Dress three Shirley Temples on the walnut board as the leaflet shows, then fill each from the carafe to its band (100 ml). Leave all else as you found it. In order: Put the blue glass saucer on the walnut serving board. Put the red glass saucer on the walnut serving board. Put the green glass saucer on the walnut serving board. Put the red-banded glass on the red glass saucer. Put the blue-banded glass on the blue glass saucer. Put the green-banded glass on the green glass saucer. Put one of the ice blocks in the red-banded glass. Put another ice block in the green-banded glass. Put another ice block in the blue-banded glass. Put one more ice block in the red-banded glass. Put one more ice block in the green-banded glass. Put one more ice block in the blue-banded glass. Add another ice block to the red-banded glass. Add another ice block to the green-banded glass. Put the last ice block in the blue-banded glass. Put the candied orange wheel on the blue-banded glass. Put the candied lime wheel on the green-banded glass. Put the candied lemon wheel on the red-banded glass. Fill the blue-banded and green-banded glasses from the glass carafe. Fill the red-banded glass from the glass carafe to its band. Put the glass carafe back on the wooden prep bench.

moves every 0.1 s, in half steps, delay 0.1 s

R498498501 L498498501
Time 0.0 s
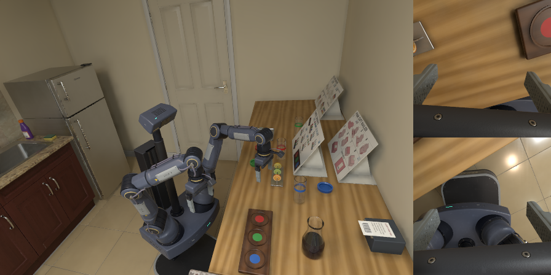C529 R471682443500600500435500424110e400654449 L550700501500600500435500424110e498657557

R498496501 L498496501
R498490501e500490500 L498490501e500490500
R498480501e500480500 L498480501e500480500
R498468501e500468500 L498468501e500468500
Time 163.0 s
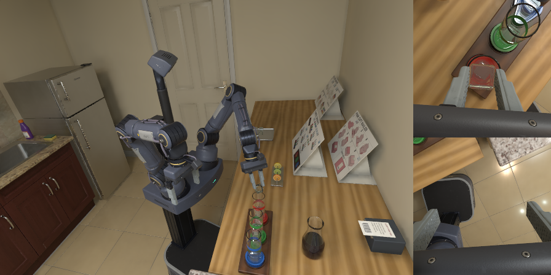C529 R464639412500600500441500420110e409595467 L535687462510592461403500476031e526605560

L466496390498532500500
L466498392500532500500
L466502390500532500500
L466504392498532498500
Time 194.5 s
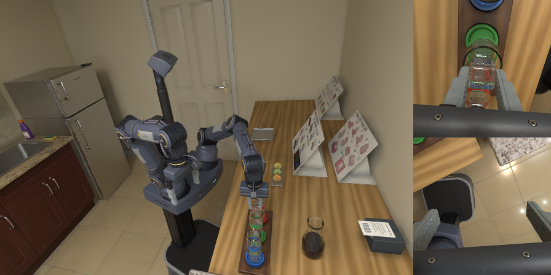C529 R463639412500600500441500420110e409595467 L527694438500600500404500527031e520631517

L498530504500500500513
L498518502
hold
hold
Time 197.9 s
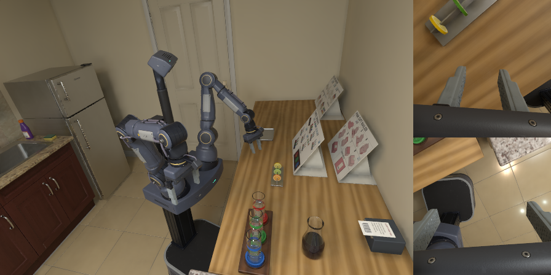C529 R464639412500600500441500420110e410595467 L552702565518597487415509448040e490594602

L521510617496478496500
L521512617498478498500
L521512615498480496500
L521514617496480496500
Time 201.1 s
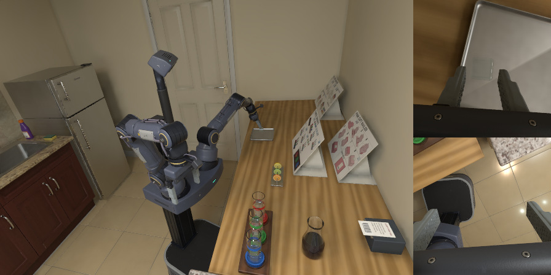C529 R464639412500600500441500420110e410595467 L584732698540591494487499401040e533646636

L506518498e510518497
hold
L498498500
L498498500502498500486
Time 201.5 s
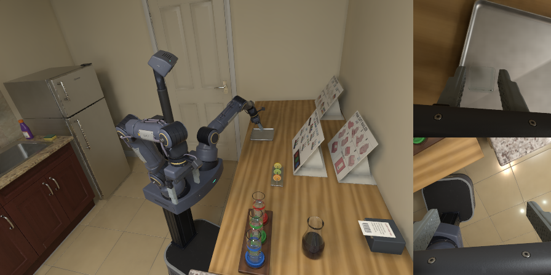C529 R464639412500600500441500420110e410595467 L586737698540591494487500401040e535650636

hold
L498496498500500500500
hold
hold
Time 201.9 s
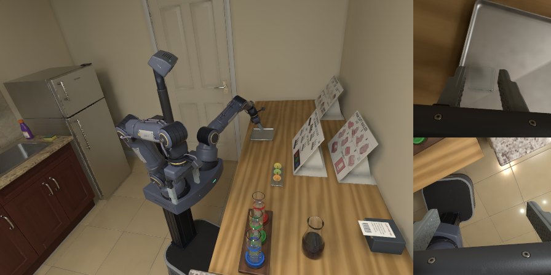C529 R464639412500600500441500420110e410595467 L586737698540592495488500401040e535650635

hold
hold
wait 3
L496498496
hold
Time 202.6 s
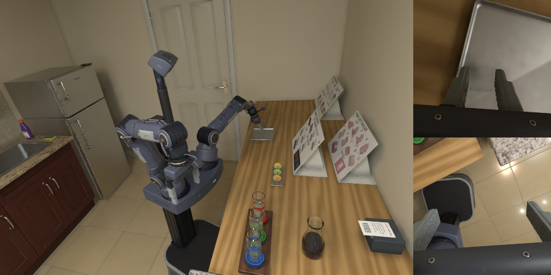C529 R464639412500600500441500420110e410595467 L586737698540592495488500401031e535650636

hold
hold
L498468498
L496440494
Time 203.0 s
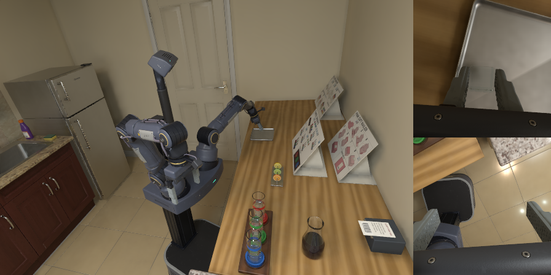C529 R464639412500600500441500420110e410595467 L586737698540592495488500401031e535650635

L490432467500506500500
L482448435500512500500
L479462405500516500500
L474470391500518500500
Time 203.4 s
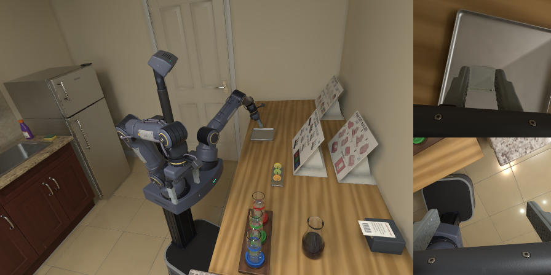C529 R464639412500600500441500420110e410595467 L584725689540591493483500402031e534638630

L473476385498520500500
L473478385498520500500
L473478383498520500500
L471478381500520500500
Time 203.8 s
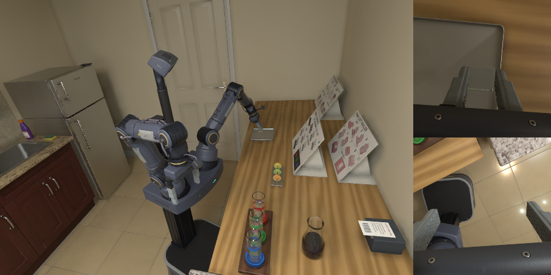C529 R464639412500600500441500420110e410595467 L579721666539591488470500405031e529620619

L473478385500520502500
L473478381500522502500
L473478383498522500500
L474478387498520500500
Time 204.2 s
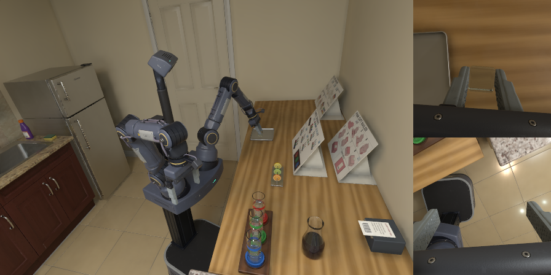C529 R464639412500600500441500420110e410595467 L573716641536591483456501410031e520608609

L474478387500520500500
L473480385500520500500
L473480385498518500500
L473480383498520500500
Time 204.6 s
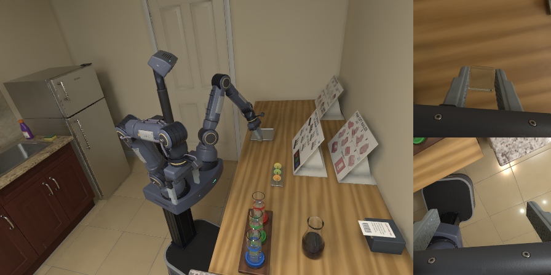C529 R464639412500600500441500420110e410595467 L568712618534591478444501417031e509599603

L473480385500520500500
L471480385500520500500
L471480385498520500500
L474480387498520500500
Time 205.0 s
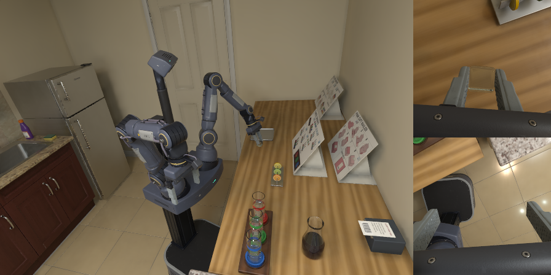C529 R464639412500600500441500420110e410595467 L562709594530591473433501426031e497595600

L473480385498520500500
L473480385500520500500
L473480385500520500500
L473480383498520500500
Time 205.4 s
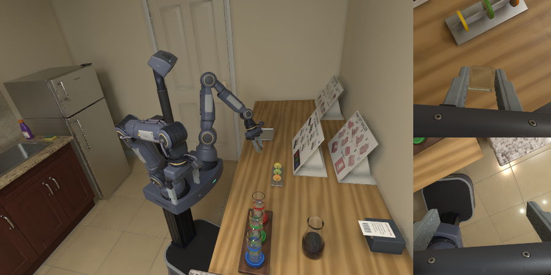C529 R464639412500600500441500420110e410595467 L557705570526592469423501436031e490594601

L474480387498520500500
L471480385498520500500
L471480385498520500500
L473480383498520500500
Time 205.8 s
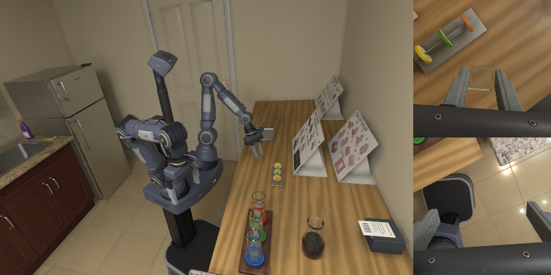C529 R464639412500600500441500420110e410595467 L551701547522591466415501448031e492594601

L473482385498520502500
L474480387498520502500
L471480385500520500500
L471480385500520500500
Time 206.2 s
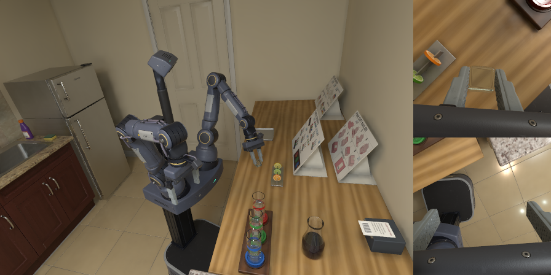C529 R464639412500600500441500420110e410595467 L546697523516591463408500461031e502595598

L472482387498518500500
L471480385498520500500
L472480387498520500500
L474480389500520500500
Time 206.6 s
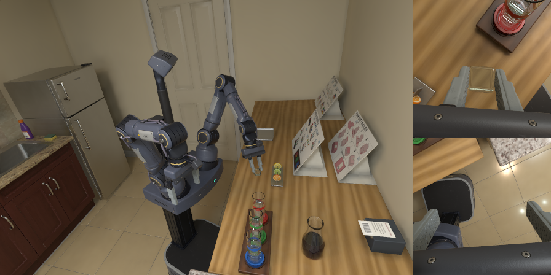C529 R464639412500600500441500420110e410595467 L540693499510592461403500474031e514598587

L474480387500520500500
L472480387498520498500
L472482389498520498500
L472482389498520500500
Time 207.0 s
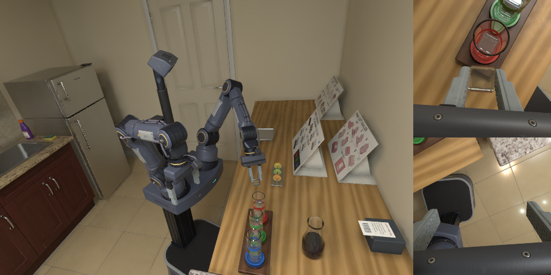C529 R464639412500600500441500420110e409595467 L535690476505592460401500488031e522601572

L474484387498520500500
L474488389498520500500
L471492385500520500500
L472496387500520500500
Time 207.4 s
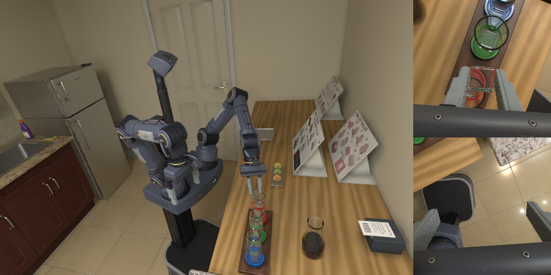C529 R464639412500600500441500420110e409595467 L529687452499592460400500502031e527608553

L471500385498520498500
L474504389498518498500
L472508387498518500500
L474512393498518500500
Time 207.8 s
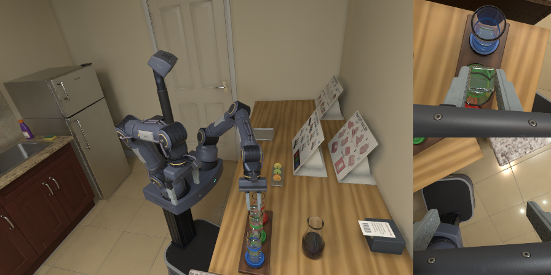C529 R463639412500600500441500420110e409595467 L524688429493592461401500516031e526620532

L477518409498516498500
L484520431498512498500
L492514462
L497504488498502500500
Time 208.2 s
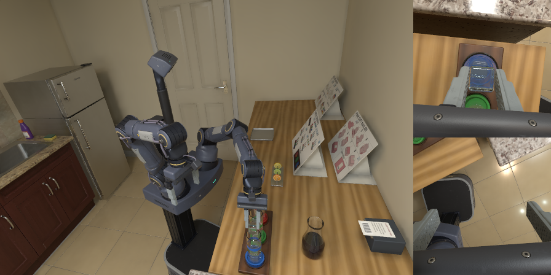C529 R463639412500600500441500420110e409595467 L519692411489592461404500527031e519635513

hold
hold
L500498504
hold
L502498506
